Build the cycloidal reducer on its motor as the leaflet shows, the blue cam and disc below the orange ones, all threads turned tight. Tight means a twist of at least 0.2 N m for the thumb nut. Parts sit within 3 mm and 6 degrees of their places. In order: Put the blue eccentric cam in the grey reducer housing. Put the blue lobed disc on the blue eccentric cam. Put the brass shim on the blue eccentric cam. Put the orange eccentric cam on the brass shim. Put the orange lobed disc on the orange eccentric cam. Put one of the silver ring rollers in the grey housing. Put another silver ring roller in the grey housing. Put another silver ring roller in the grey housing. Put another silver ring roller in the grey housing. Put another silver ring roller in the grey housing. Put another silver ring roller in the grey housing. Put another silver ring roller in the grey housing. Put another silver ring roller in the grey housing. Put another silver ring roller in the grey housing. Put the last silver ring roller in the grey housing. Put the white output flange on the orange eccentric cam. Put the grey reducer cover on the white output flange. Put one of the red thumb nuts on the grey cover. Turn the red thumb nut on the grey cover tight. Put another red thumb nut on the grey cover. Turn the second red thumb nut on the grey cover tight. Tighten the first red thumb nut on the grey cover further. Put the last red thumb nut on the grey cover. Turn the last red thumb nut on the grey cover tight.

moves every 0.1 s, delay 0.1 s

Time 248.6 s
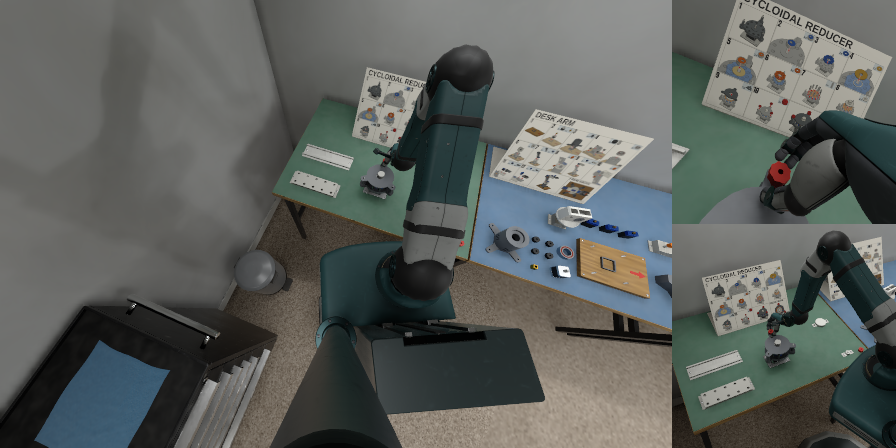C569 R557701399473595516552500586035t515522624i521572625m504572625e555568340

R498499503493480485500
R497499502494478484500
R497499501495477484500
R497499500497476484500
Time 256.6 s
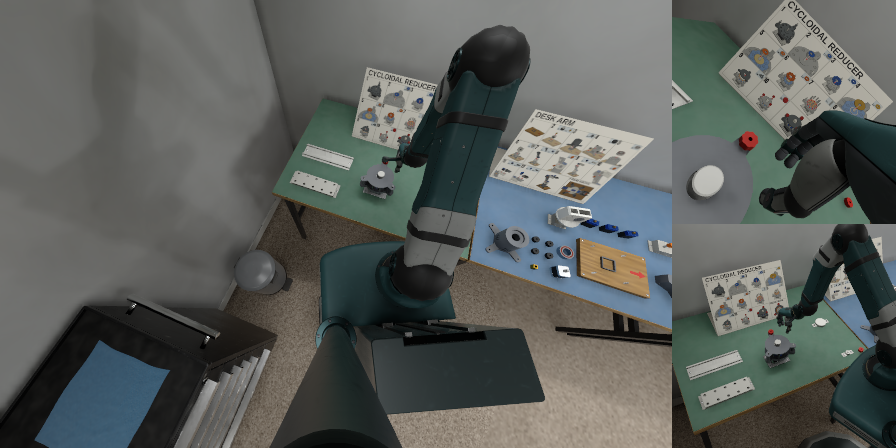C569 R569693386497600501528500596038t515520624i521573626m504573625e560557331

R542508457500512499500
R542511457499513499500
R542513457499513499500
R542513456499514499500
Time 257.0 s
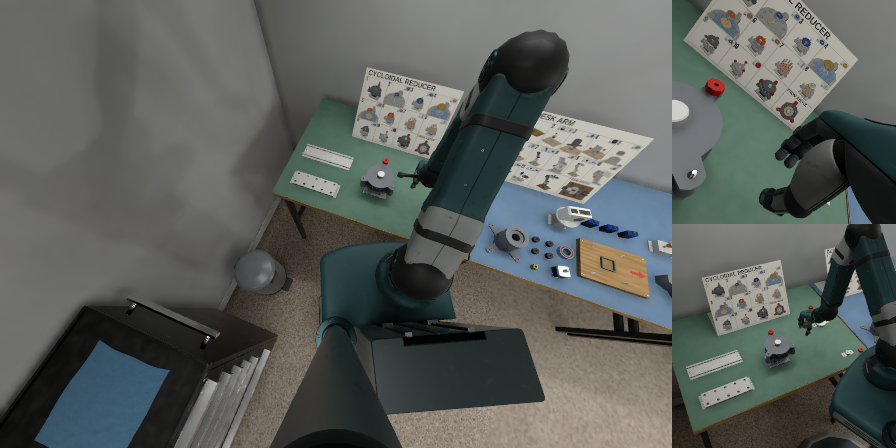C569 R585696369498600501544500590038t515520624i521573626m504573625e571557327

R542513456499515499500
R542513456499515499500
R542513456499516499500
R542513456499516499500
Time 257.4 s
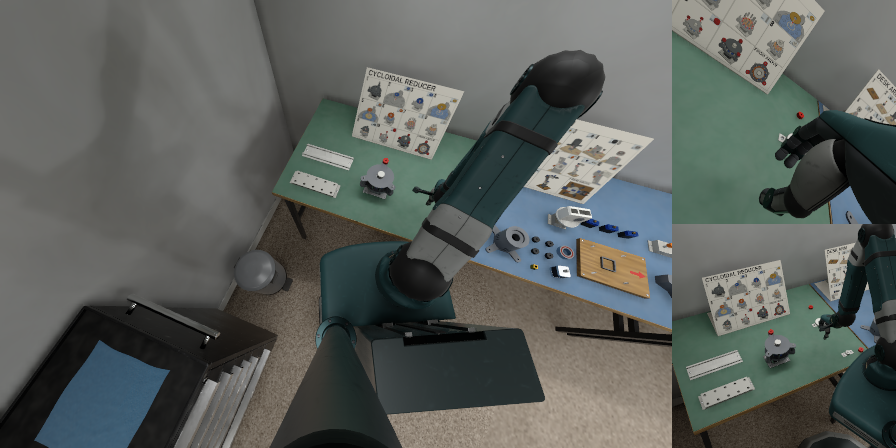C569 R601702352498600501561500579038t515520624i521573626m504573625e585561323

R542513455499516499500
R542513455499516499500
R542513456499516499500
R542512456499516499500
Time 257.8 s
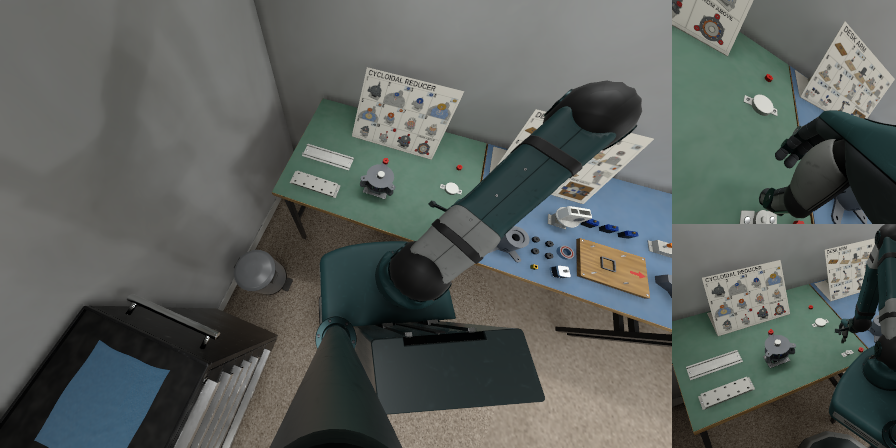C569 R617707335499600501577500564038t515520624i521573626m504573625e599566314

R540512457499515499500
R538513460499514499500
R527515471499510499500
R515517483
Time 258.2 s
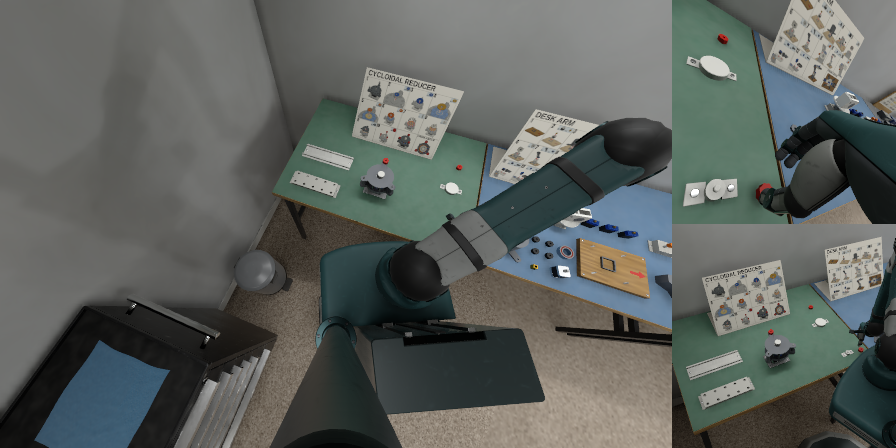C569 R632712318499600500589500546038t515520624i521573626m504573625e610571303

R506512492500502499500
hold
hold
hold
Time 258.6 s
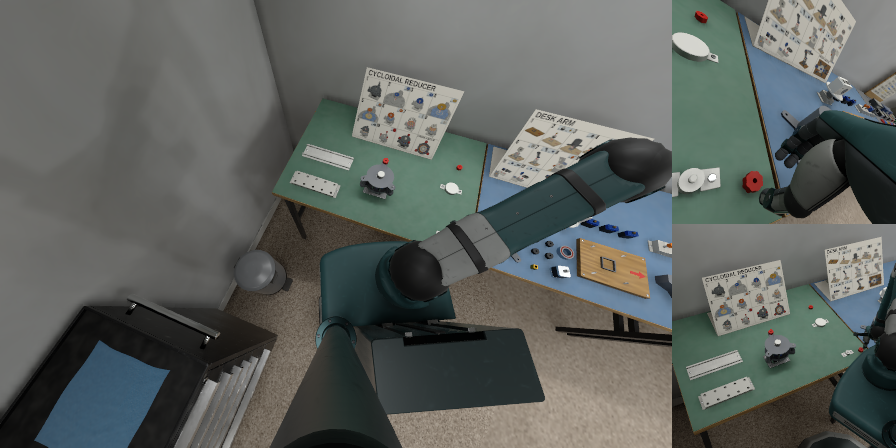C569 R636717314500600500591500542038t515520624i521573626m504573625e615576300

R499506502500499500500
R498513504
R497521505500498500500
R496524505
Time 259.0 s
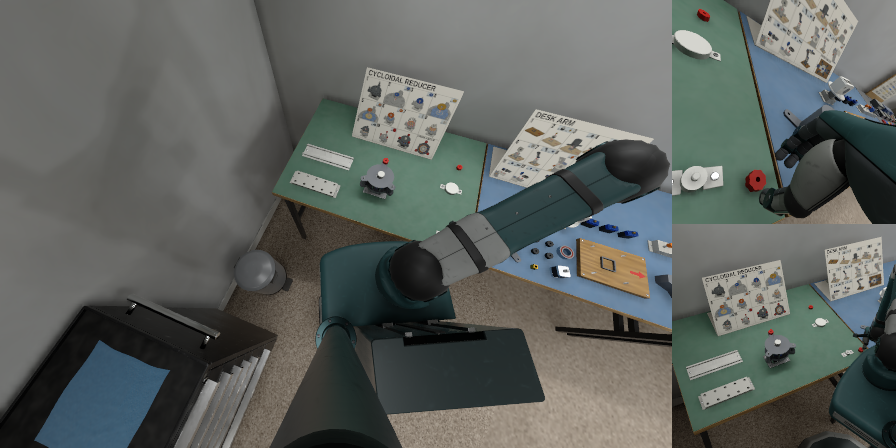C569 R636719315500600500591500542038t515520624i521573626m504573625e615578301

R497522503500499500500
R499517501
R500509500
R500503500
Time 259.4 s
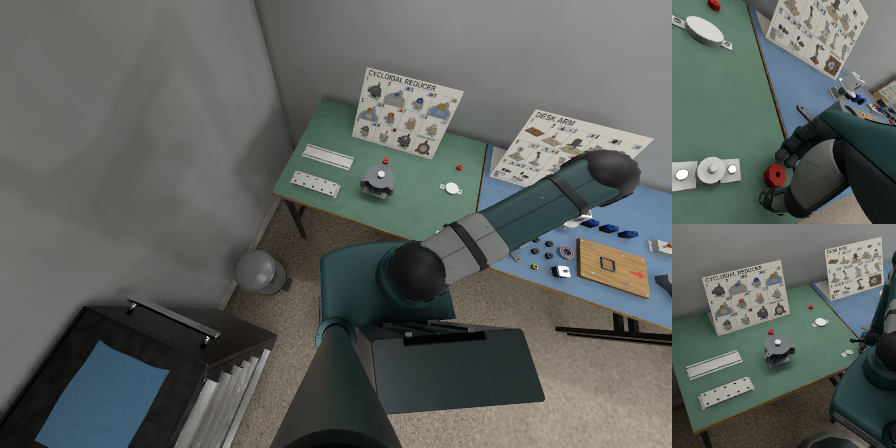C569 R635728316500600500590500544038t515520624i521573626m504573625e618587303

hold
hold
Rt500505500i500494500m500495500
hold
Rt500505500i500494500m500495500
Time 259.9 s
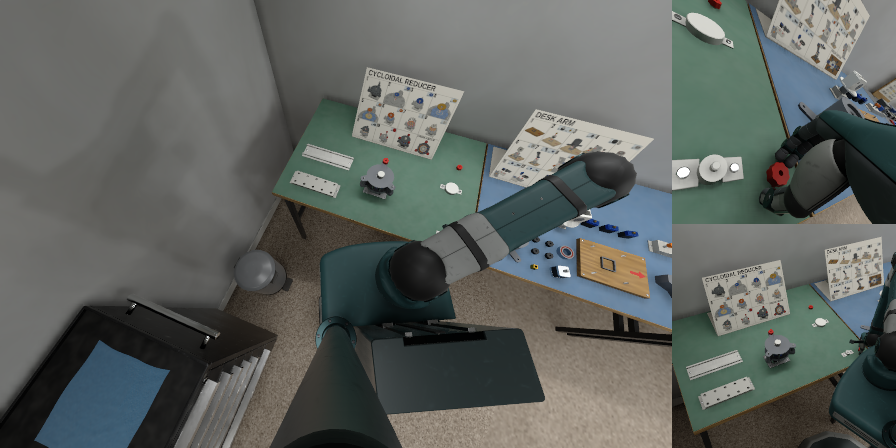C569 R635728316500600500590500544036t515521624i521572626m504572625e618588303

Rt500504500i500494500m500495500
Rt500504500i500494500m500495500
Rt500504500i500494500m500495500
Rt500504500i500494500m500495500
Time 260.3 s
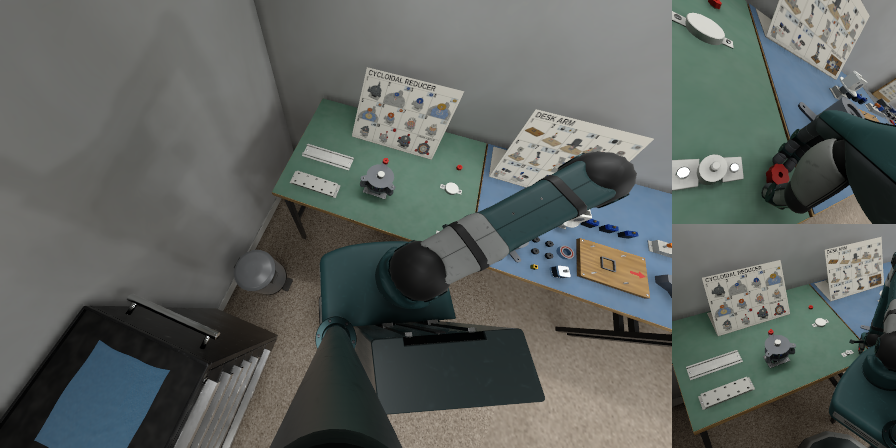C569 R635728316500600500590500544023t515527624i521563626m504565625e618588303

Rt500499500i500499500m500495500
Rt501503499i500497498m500499499
Rt501508498i500495498m500499499
Rt501513497i500493498
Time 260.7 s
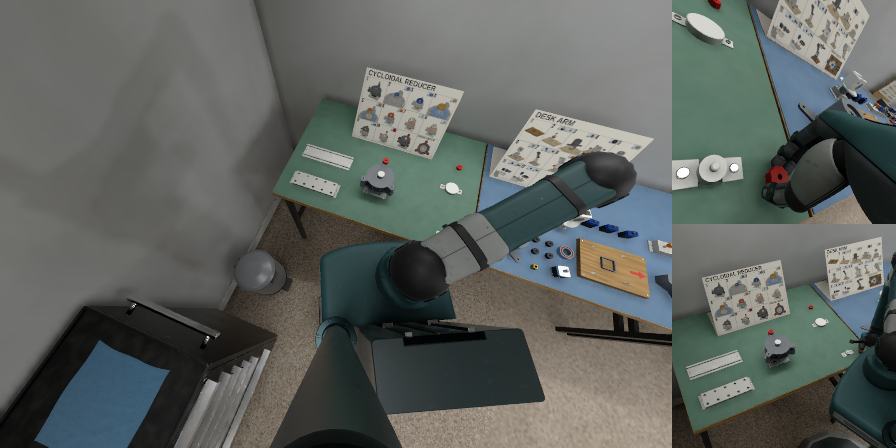C569 R635728316500600500590500544020t515526625i521560626m504562626e618588303

Rm500498499
Ri499492498m500496499
Rm500496498
R500498500
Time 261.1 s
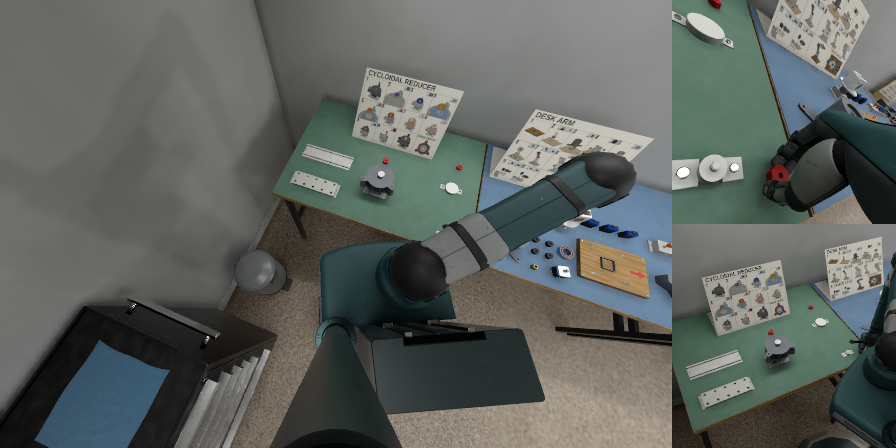C569 R635728316500600500590500544018t515529624i522560626m504563625e618588303

R500494500
R499489501500499500500
R496484503
R487480509500496500500
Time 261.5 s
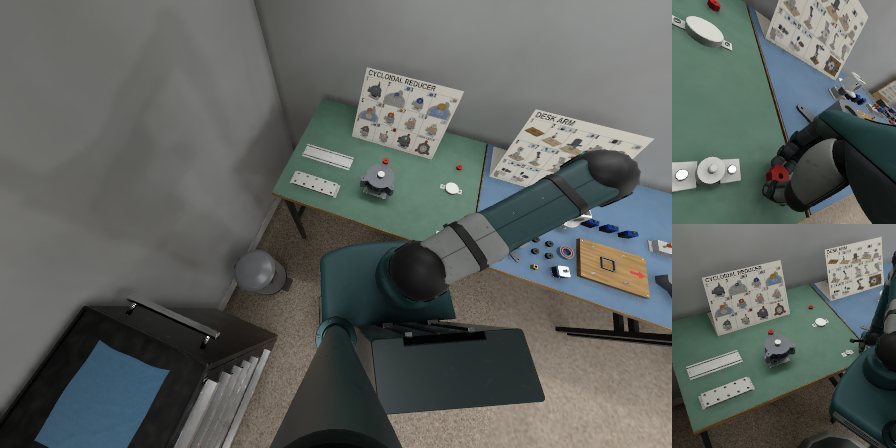C569 R635726316500600500590500544018t515529624i521560626m504562625e617586303

R474477517500492500500
R462476525500488500500
R455478530500486500500
R453480531500484501500
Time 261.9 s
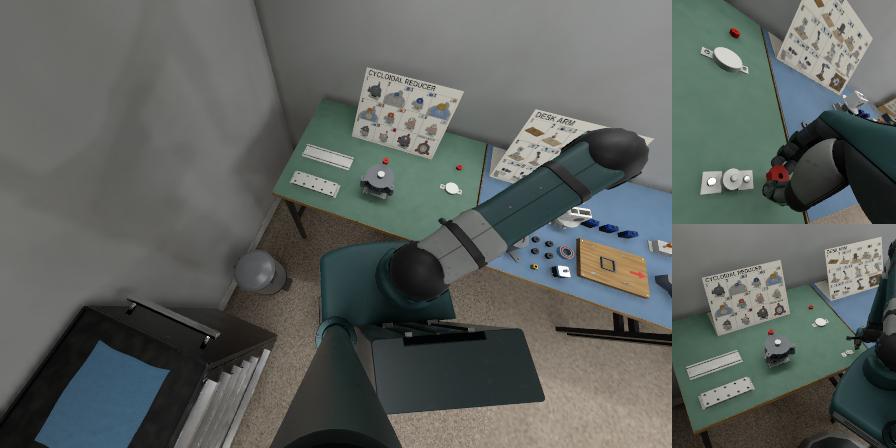C569 R626717322501600500585499553018t515529624i521560626m504562625e611577308

R452480532500483501500
R451480533500483501500
R450480533500483501500
R450481533500482501500
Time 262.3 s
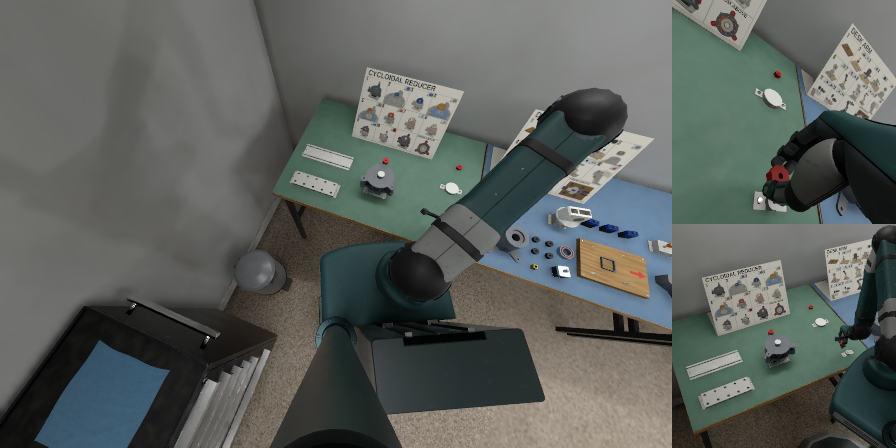C569 R607709334500600500571500571018t515529624i521560626m504562625e597569319

R450481533501482500500
R450480534501482500500
R449480534500482501500
R449481533500482501500
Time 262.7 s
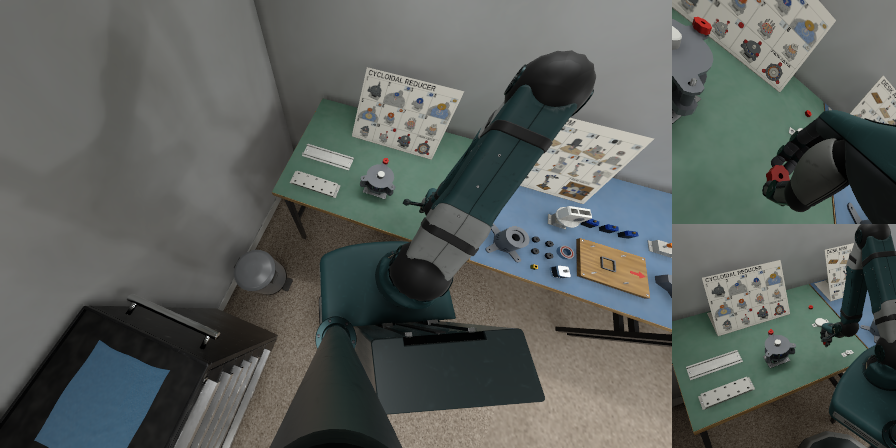C569 R588701346501600500551500586018t515529624i521560626m504562625e579560325

R448483533500482501500
R448486534500483501500
R447490535500483501500
R446495535501484501500
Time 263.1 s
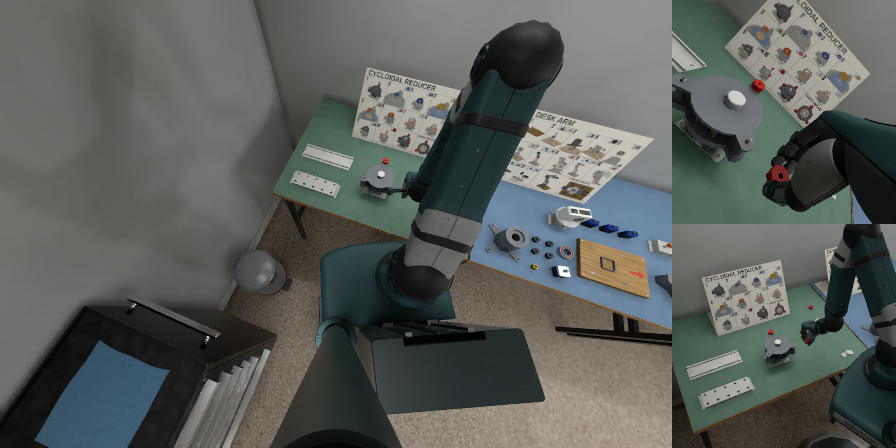C569 R568694359501600499528500596018t515529624i521560626m504562625e562553326

R446497535501484501500
R447499533500485501500t499511497m500497499
R448499532500486501500
R457503527500489501500
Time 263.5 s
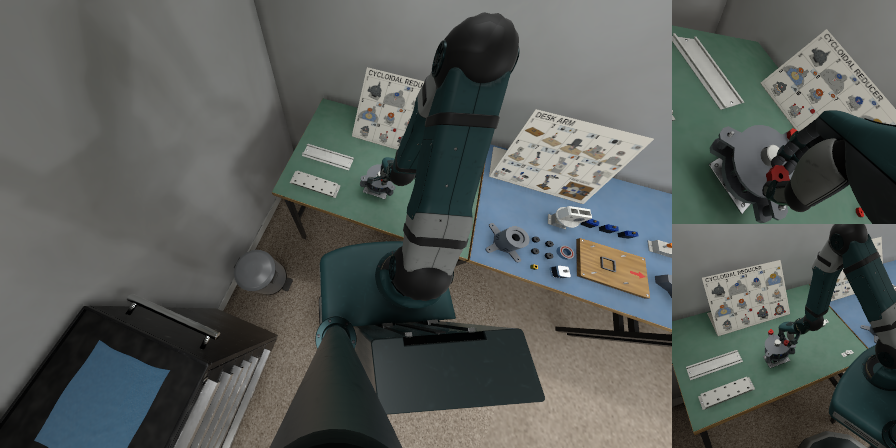C569 R548692373501600500506500600018t515529624i521560626m504563625e549553329

R471508518500493501500
R485510509
R493505503501499501500
hold
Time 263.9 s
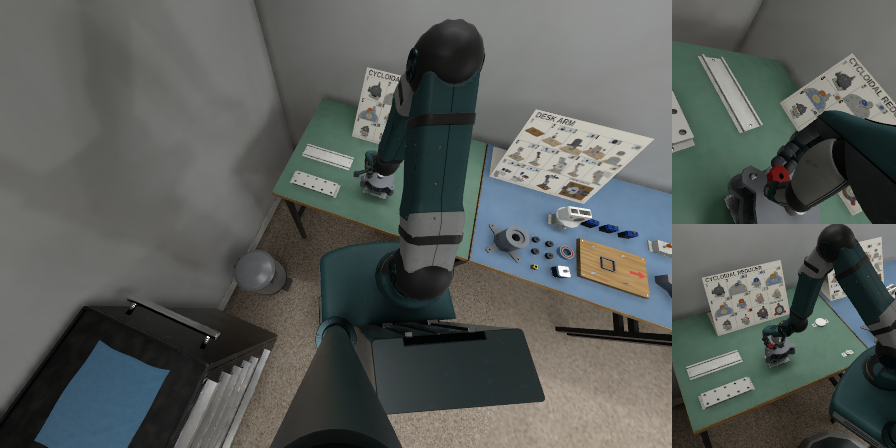C569 R536695381500600499496501600018t514529624i521560626m504563625e542556332

R499500500
Rt502510497m501496499
R499501500
R497501500500500501500
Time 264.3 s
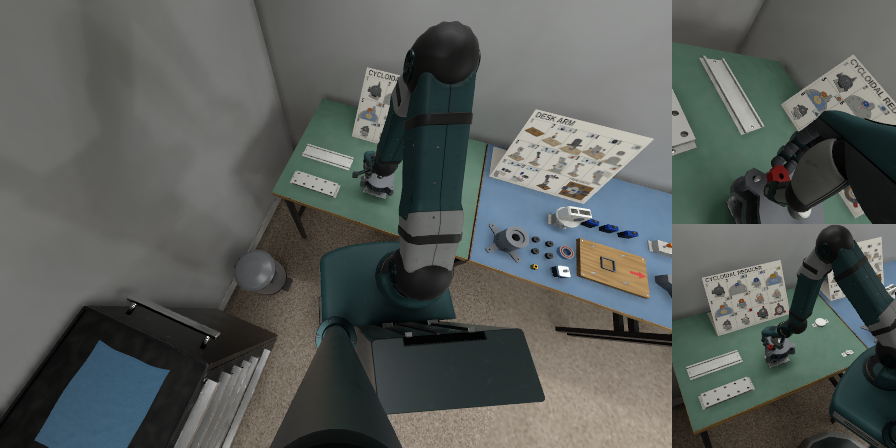C569 R535695381500600500495500600018t514529624i521560626m504563625e541557332

R496502499501501501500
R495503499501501502500
R495504498
R496504498501501501500
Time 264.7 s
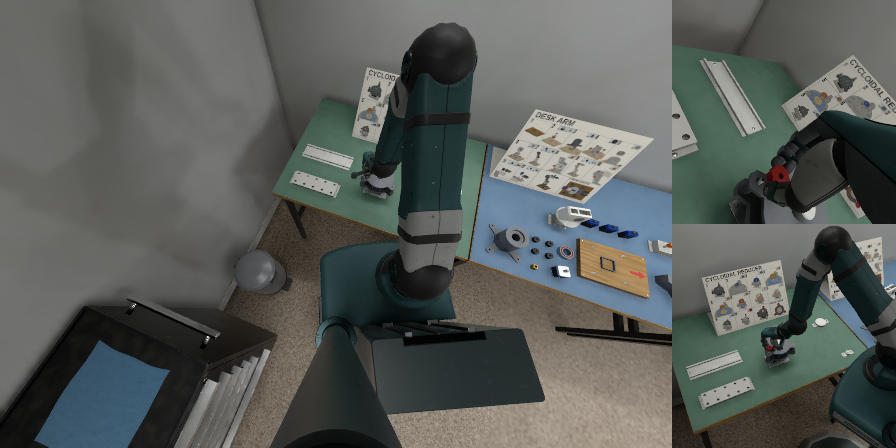C569 R534696381498600501496499600018t514529624i521560626m504563625e541558333

R496504499501501501500
R497504500
R498504500
R500504500500500500500
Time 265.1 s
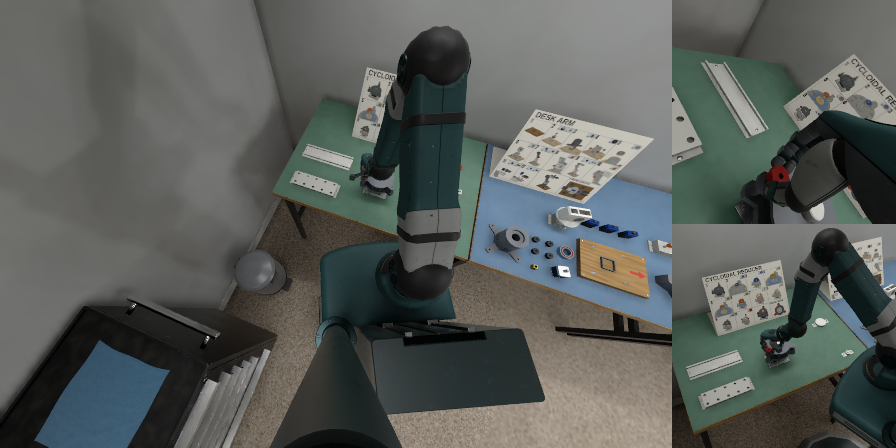C569 R532698380497600502497498600018t514529624i521560626m504563625e540559334

R500504500
R500504500
R500504500
R500503500
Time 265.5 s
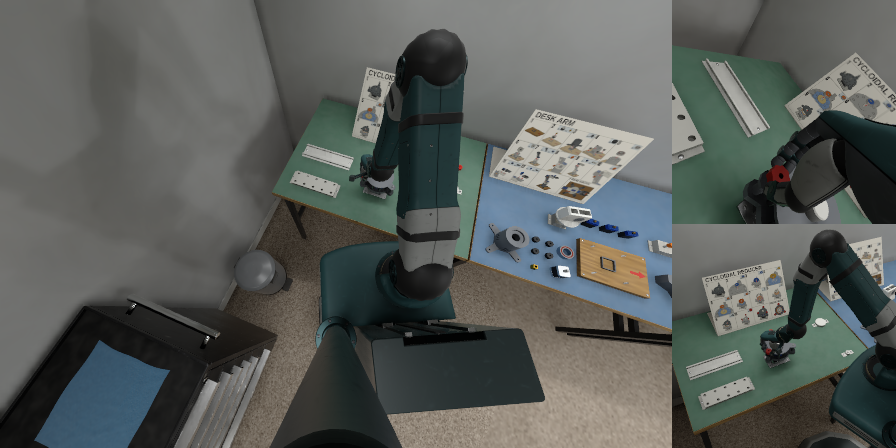C569 R532699380497600502497498600018t514529624i521560626m504563625e540561335

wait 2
Rt501506499i500495498m500498499
Rt500501500i500499500m500499500
Rt500498500i500502500m500502500
Rt500496500i500504500m500504500
Rt500494500i500509500m500506500
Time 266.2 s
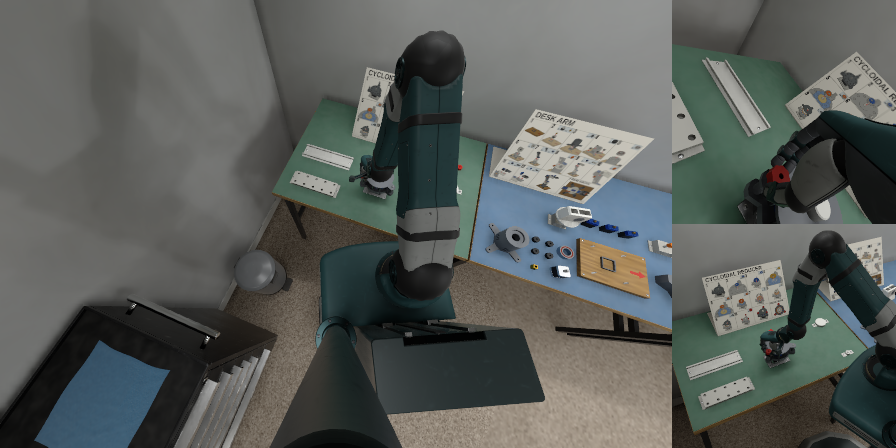C569 R532700380497600502497498600020t514527624i521561626m504564626e540561336

Rt501496500i500509500m500505500
Rt501500500i500506500
Ri500502499
R500500500500499499500
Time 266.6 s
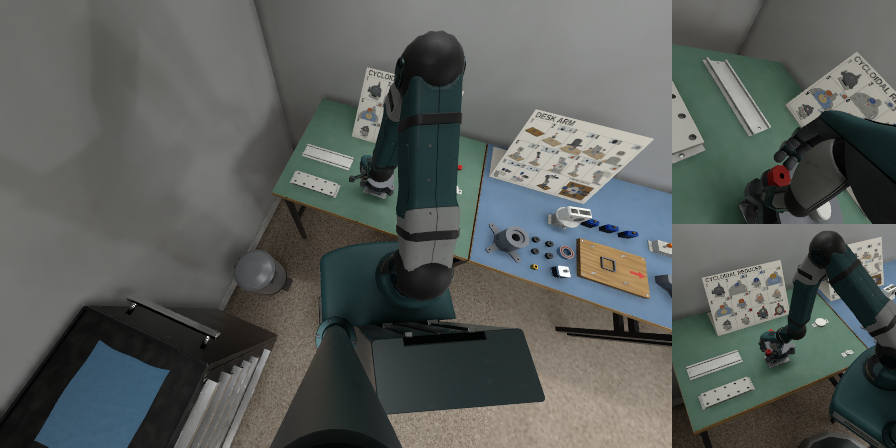C569 R532700380497600502497498600032t515523624i521570626m504569626e540561336

R501500499499497498500i500499500
R498500495498495497500
R490499486499494498500
R488499484500495499500
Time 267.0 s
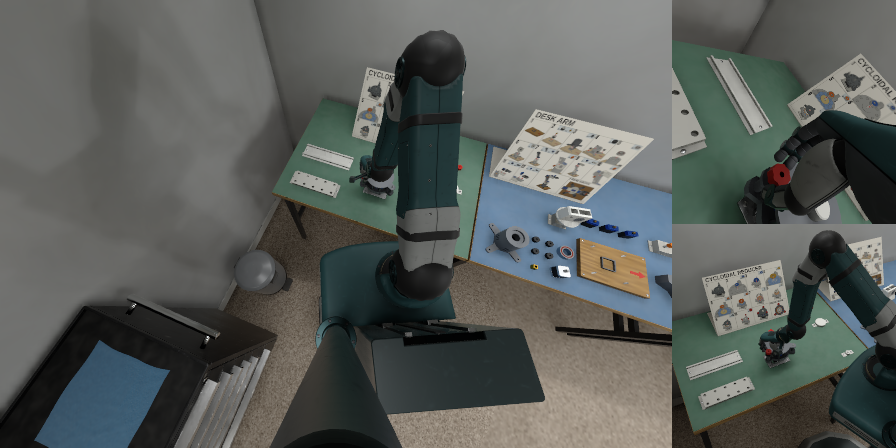C569 R532700379499600500493500600030t515524624i521569626m504570626e539561335

R501500492500500500500m500497499
R515501499499504500500m501491498
R524501498499506500500m500489497
R523501502499506500500m500488497
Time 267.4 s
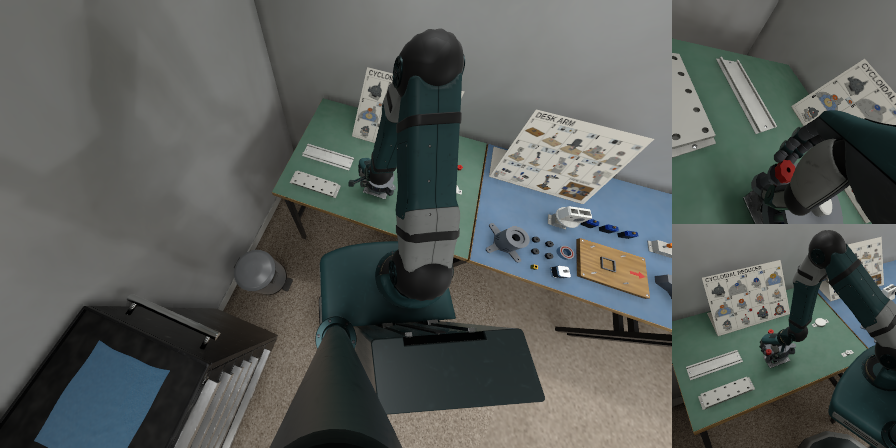C569 R532700377500600501492499600034t515524624i522570626m504577627e540560335

R514501517m500490497
R502501527500501500500i498491498m500499500
R489500517500497500500i499496499m500503501
R480500502500495500500i500499500
